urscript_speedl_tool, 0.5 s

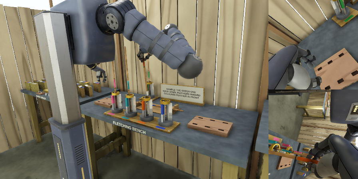R 49 70 1006, -26 66 71, -94 0 -35, 3, tips 15 35 124, 24 55 126, 6 52 125, -10 42 58, -21 41 52. L -286 255 1378, 0 100 1, -64 1 -77, 28, tips 15 -25 125, 24 -68 126, 6 -69 126, -10 -40 66, -22 -39 60. Base. Camera 1221, -2 24 97, 100 6 0

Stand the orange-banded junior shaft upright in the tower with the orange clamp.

speedl(in_tool([0.027, 0.007, 0.026, -0.01, -0.01, 0.02]), a=5) # right
rq_move(255) # right
set_thumb([0.000, 0.000, 0.000]) # right
set_index([0.000, 0.000, 0.000]) # right
set_middle([0.000, 0.000, 0.000]) # right
set_ring([0.000, 0.000, 0.000]) # right
set_little([0.000, 0.000, 0.000]) # right
speedl(in_tool([0.000, 0.000, 0.000, 0.00, 0.00, 0.00]), a=5) # left
rq_move(181) # left
set_thumb([0.000, 0.000, 0.000]) # left
set_index([0.000, 0.000, 0.000]) # left
set_middle([0.000, 0.000, 0.000]) # left
set_ring([0.000, 0.000, 0.000]) # left
set_little([0.000, 0.000, 0.000]) # left
set_base([0.000, 0.000, 0.000])
